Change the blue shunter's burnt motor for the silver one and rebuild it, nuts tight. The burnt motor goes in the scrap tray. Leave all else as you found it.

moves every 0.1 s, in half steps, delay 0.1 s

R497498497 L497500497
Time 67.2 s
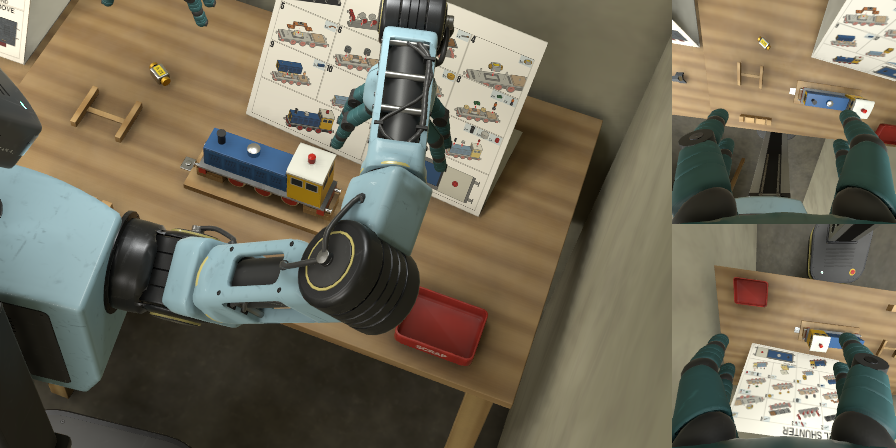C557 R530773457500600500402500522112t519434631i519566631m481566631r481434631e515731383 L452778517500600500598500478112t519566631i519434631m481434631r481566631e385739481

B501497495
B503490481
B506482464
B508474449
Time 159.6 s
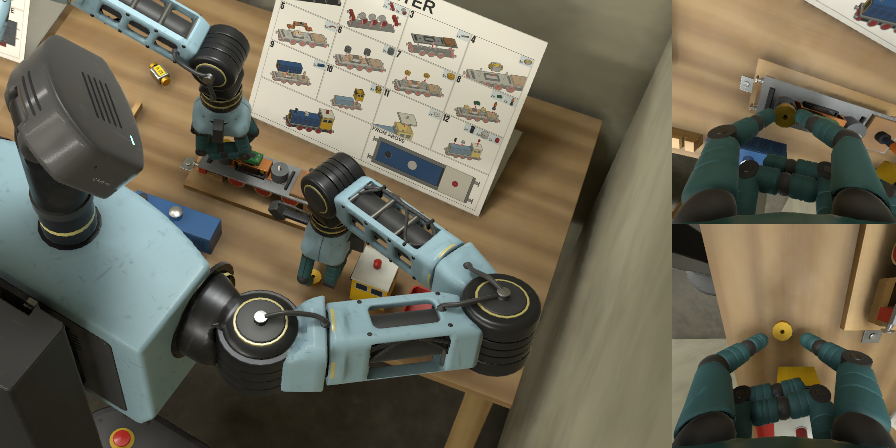C557 R513852456500600500535500594032t519476631i519524631m481481581r481512605e559780397 L474839498499600500599501515018t518518632i519484632m481519581r481488605e405756511

L518500514501346498500e524484488
L515500517501346498500e522482487
L512500520501346498500e520482488
L506500522501346498500e515482489
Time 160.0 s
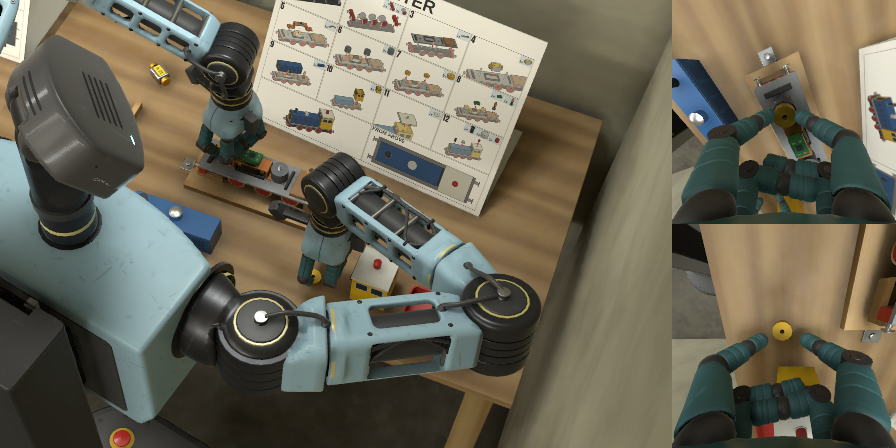C557 R513852456500600500535500594032t519476631i519524631m481481581r481512605e559780397 L477839500500600500553500585018t518518632i519484632m481519581r481488605e408753509

L501500524500344500500
L495500524500346500500
L491500522500358500500
L489500517503376499500
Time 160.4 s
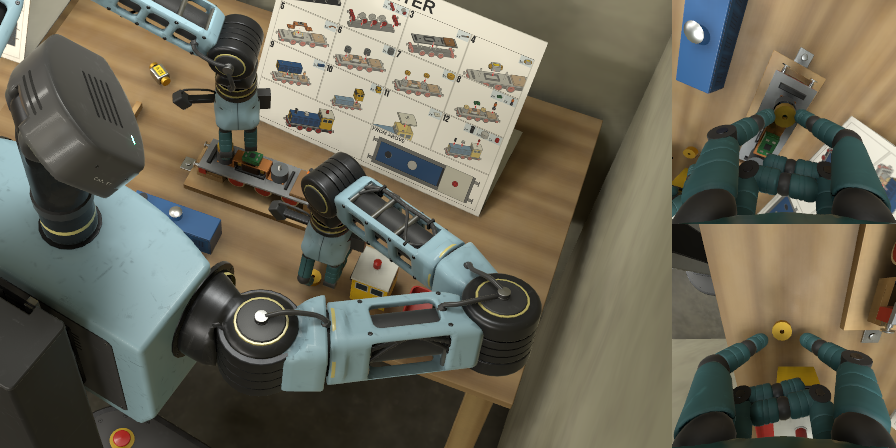C557 R513852456500600500535500594032t519476631i519524631m481481581r481512605e559780397 L478839503499600500469500595018t518518632i519484632m481519581r481488605e410750507

L491500512503414499500
hold
Lt500498499i500504498
L497500501500494500500t501497499i500506497
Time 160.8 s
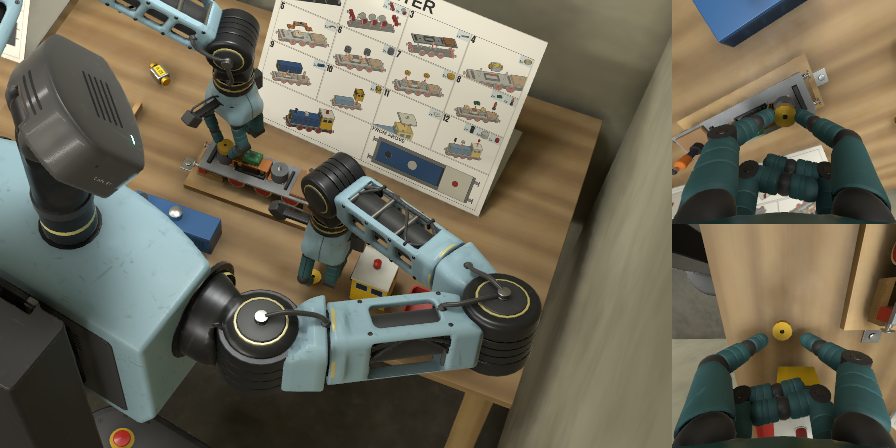C557 R513852456500600500535500594032t519476631i519524631m481481581r481512605e559780397 L477839505500600501430499571018t518518632i519484632m481519581r481488605e410748507

Lt501496498i500509495
Lt501494498i500512495
Lt500506499i500500498
L496500499t499512498i500495499
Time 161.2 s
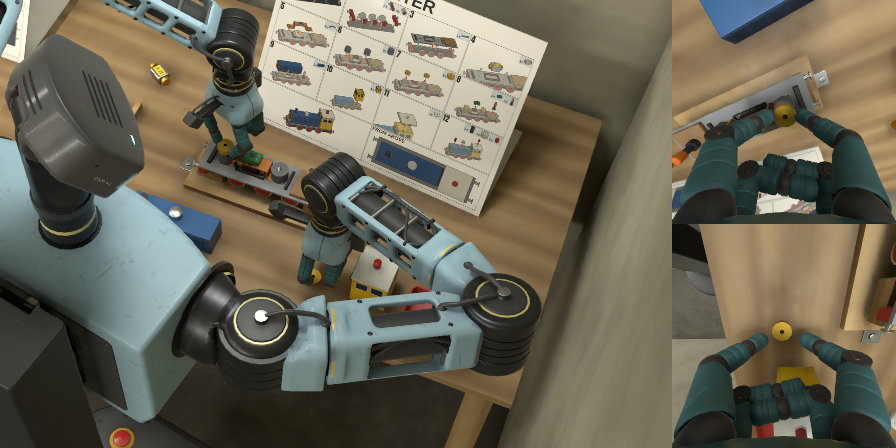C557 R513852456500600500535500594032t519476631i519524631m481481581r481512605e559780397 L477839505499600500429499570019t519518631i519483631m481519581r481488605e410748507

Lt499516498i500491499
Lt499507500i500489501
Lt500497501i500496501
Lt500492501i500501501
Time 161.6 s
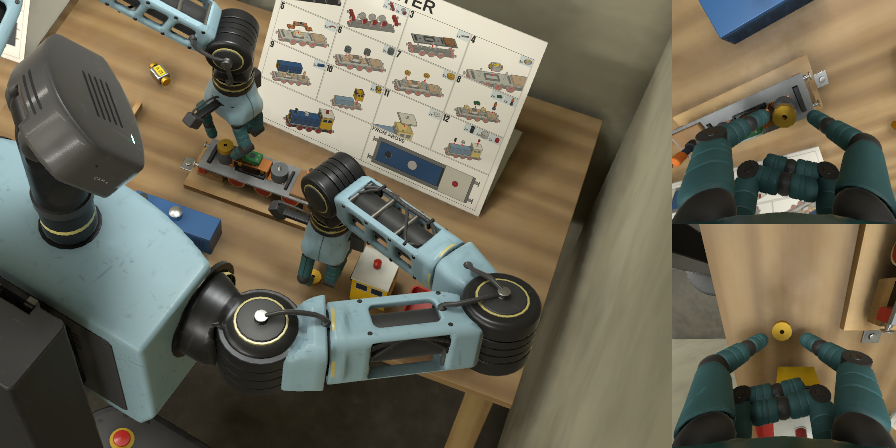C557 R513852456500600500535500594032t519476631i519524631m481481581r481512605e559780397 L477840505499600501429499570040t518532630i519475631m481519581r481488605e410748507

Lt500493501i500504501
Li500504501
Li500502500
Lt500499500
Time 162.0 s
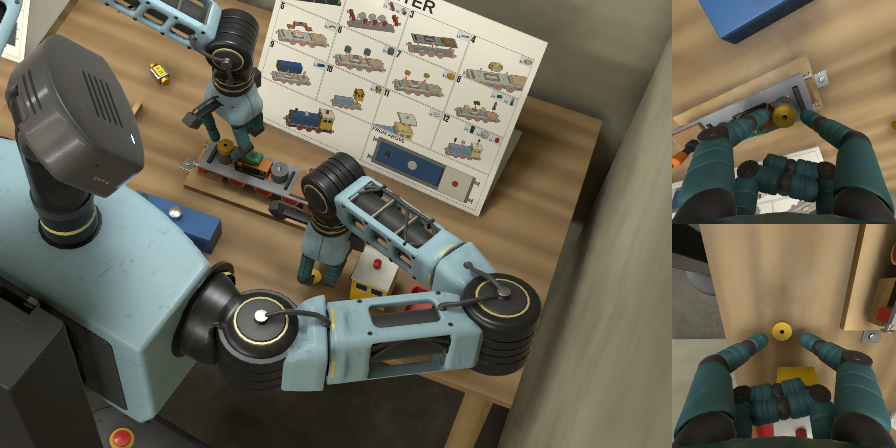C557 R513852456500600500535500594032t519476631i519524631m481481581r481512605e559780397 L477840505499600501429499570029t518523631i519478631m481519581r481488605e410748507

Li500499499
hold
Li500499500
hold
L498498499500506500500
L502496494500536500500
L504494489500574500500
L507494483500610500500
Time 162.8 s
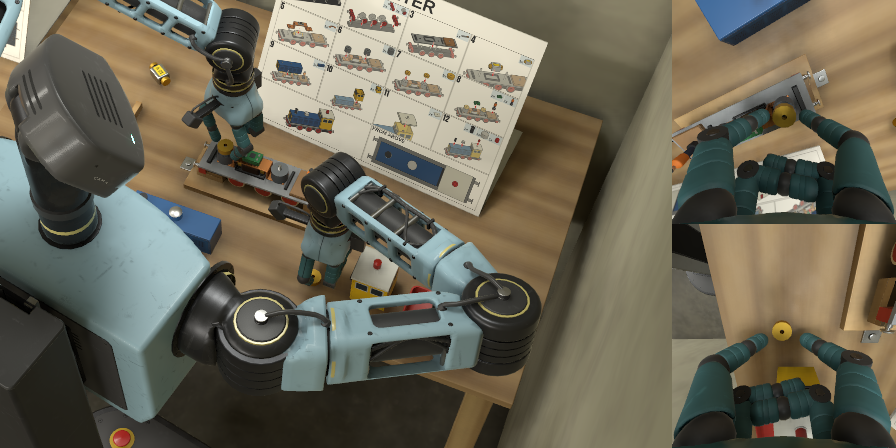C557 R513852456500600500535500594032t519476631i519524631m481481581r481512605e559780397 L477839505499600501436499577030t518523631i519477631m481519581r481488605e410749507

L504492478500634500500
L501492477498648499500
L496492477498654499500e492516510
L492494477498654499500
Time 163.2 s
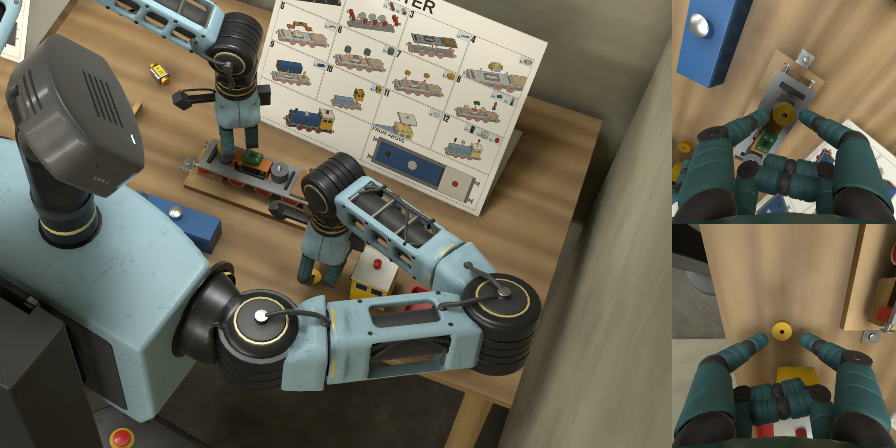C557 R513852456500600500535500594032t519476631i519524631m481481581r481512605e559780397 L478838502500600500505500600030t518523631i519477631m481519581r481488605e408752509

L487496478500654500500
L482498480500656500500
L478496485500656500500
L474498490500656500500
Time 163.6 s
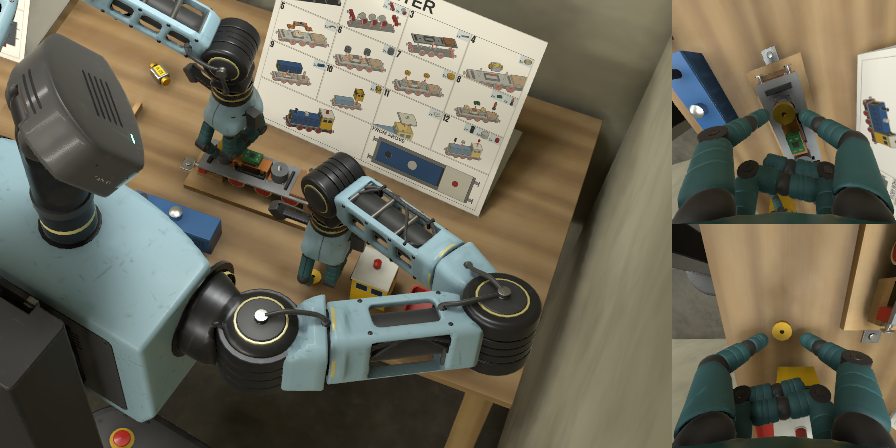C557 R513852456500600500535500594032t519476631i519524631m481481581r481512605e559780397 L477838499500600500580500560030t518523631i519477631m481519581r481488605e406755510

L474498494500656500500e475514509
L474498501500656500500e473510509
L474498505500656500500
L477498510500654500500
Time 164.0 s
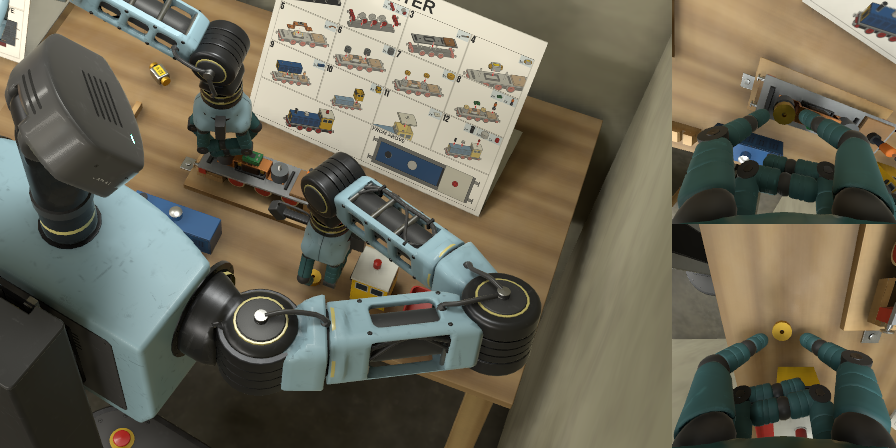C557 R513852456500600500535500594032t519476631i519524631m481481581r481512605e559780397 L473837498500600500597500477030t518523631i519477631m481519581r481488605e401757512

L480498514500654500500
L483496517500656500500
L488498521500656500500e483516506
L491498522500656500500e490514505
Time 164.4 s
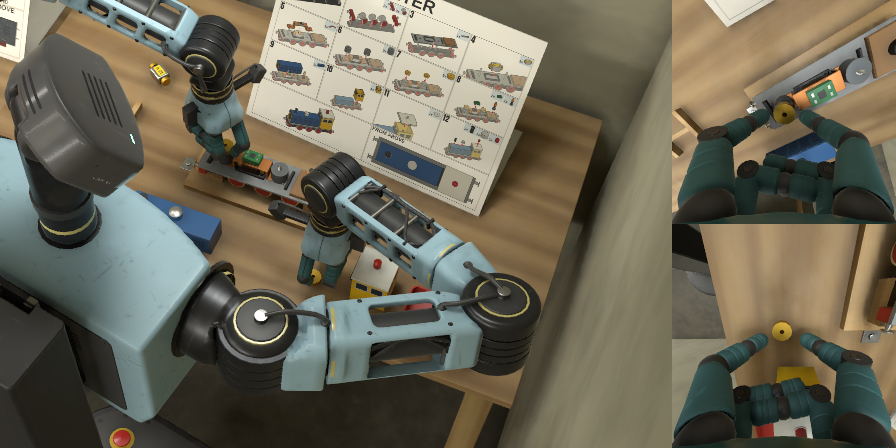C557 R513852456500600500535500594032t519476631i519524631m481481581r481512605e559780397 L470837500500600500546500411030t518523631i519477631m481519581r481488605e397760513

L498498523500656500500e494514504
L502500522500656500500e499516504
L507502520500656500500e503518503
L512502518500656500500e510516502
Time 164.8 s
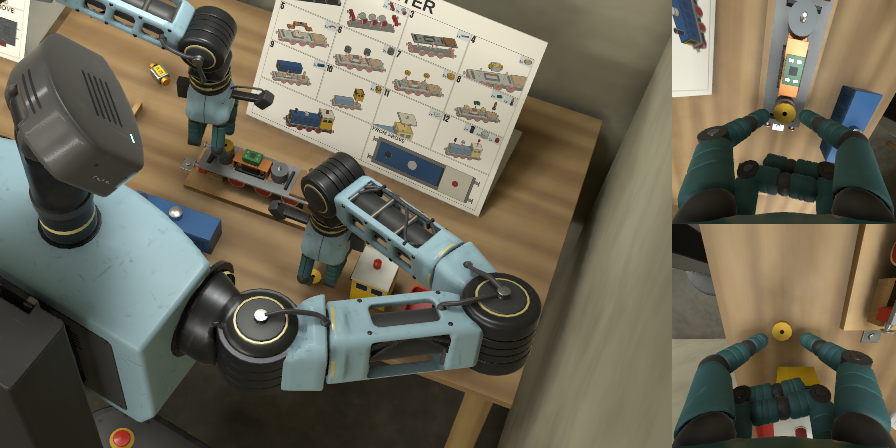C557 R513852456500600500535500594032t519476631i519524631m481481581r481512605e559780397 L470837504500600500461500408030t518523631i519477631m481519581r481488605e396762514

L516504515500654500500
L517504511500644500500
L517504507500626500500
L512508503501586498500
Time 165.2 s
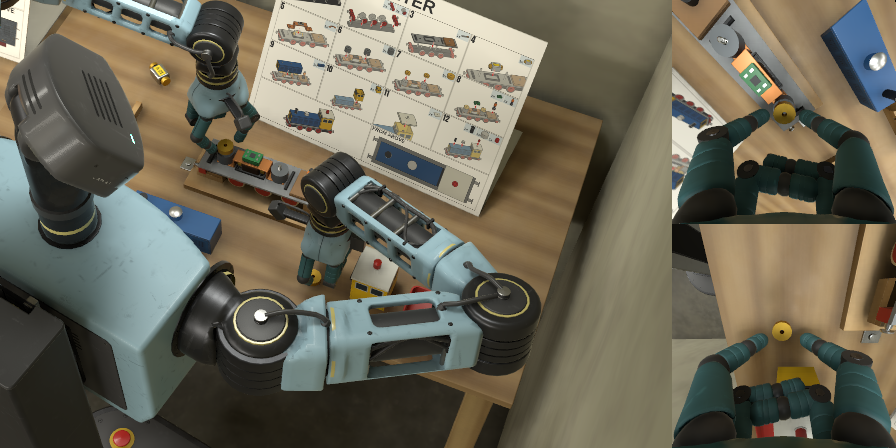C557 R513852456500600500535500594032t519476631i519524631m481481581r481512605e559780397 L472838507500600500405500467030t518523631i519477631m481519581r481488605e398765514

L506512500
L501510498501518498500
hold
hold
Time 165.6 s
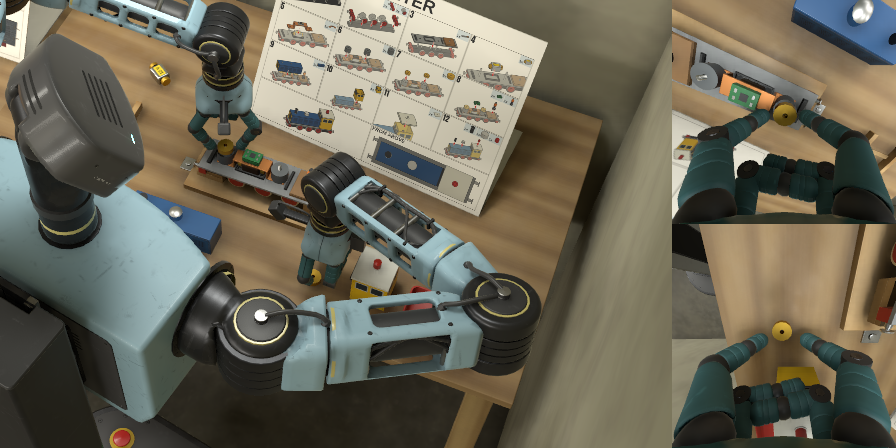C557 R513852456500600500535500594032t519476631i519524631m481481581r481512605e559780397 L474839507500600500400500495030t518523631i519477631m481519581r481488605e399766514

hold
Lt500494500i500507500
Li500509500
hold
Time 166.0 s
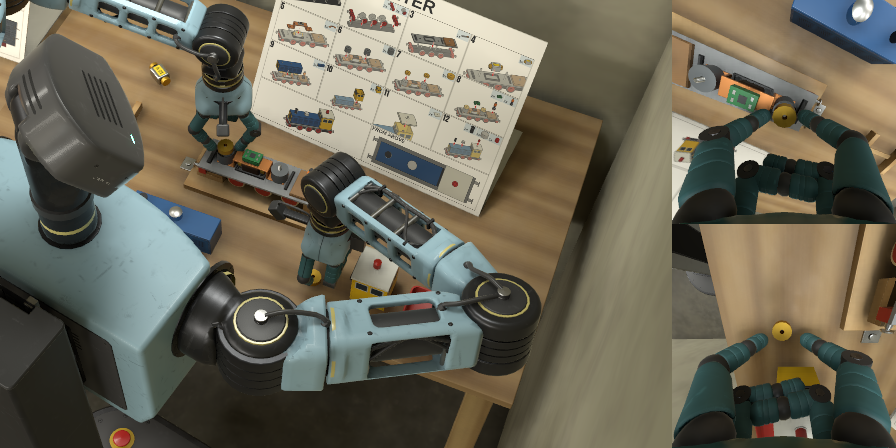C557 R513852456500600500535500594032t519476631i519524631m481481581r481512605e559780397 L474839507500600500400500496021t518519631i519482631m481519581r481488605e399766514

Lt500497500i500506500
Lt501495499i500509498
Lt501493499i500512497
Lt501492498i500515495
Lt501490498i500517494
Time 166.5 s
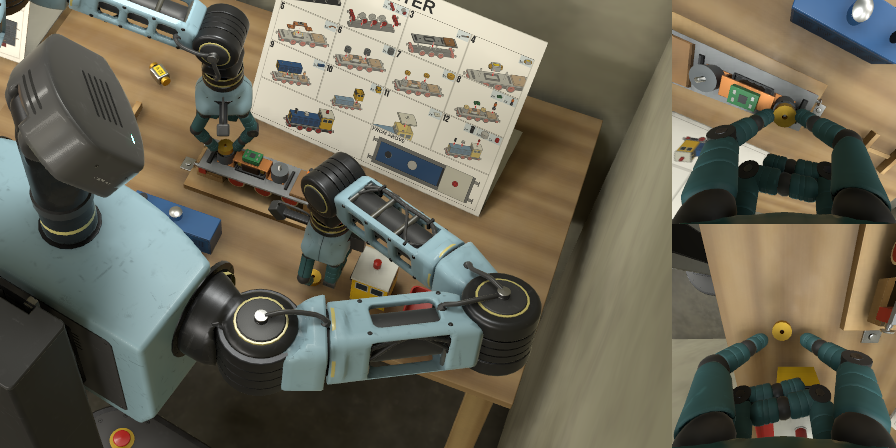C557 R513852456500600500535500594032t519476631i519524631m481481581r481512605e559780397 L474839507500600500400500496019t519518632i519483632m481519581r481488605e399766514

Lt500489497i500518493
Lt499489496
hold
L498500499
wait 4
L497500501
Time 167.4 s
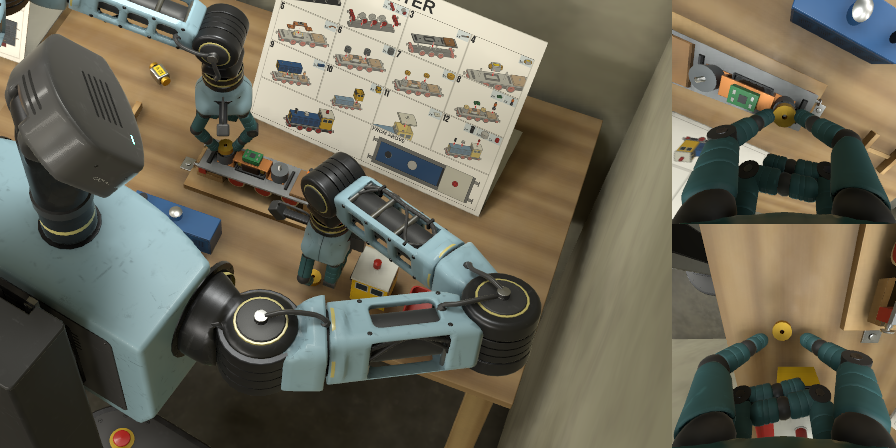C557 R513852456500600500535500594032t519476631i519524631m481481581r481512605e559780397 L474839507500600500400500496018t518517632i519483632m481519581r481488605e399766514

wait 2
L492500499502464501500
L486500497502426501500e494490500
L481500495500388500500e492486499
L478500489500366500500
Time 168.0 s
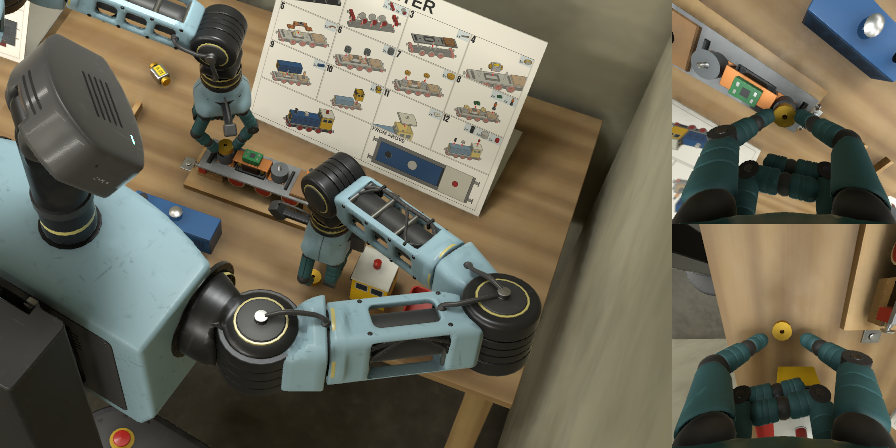C557 R513852456500600500535500594032t519476631i519524631m481481581r481512605e559780397 L472839507500600500404500472018t518518632i519483632m481519581r481488605e399766514

L480500486500352500500
L481500482500346500500
L487500478500344500500e499486497
L492498476500344500500
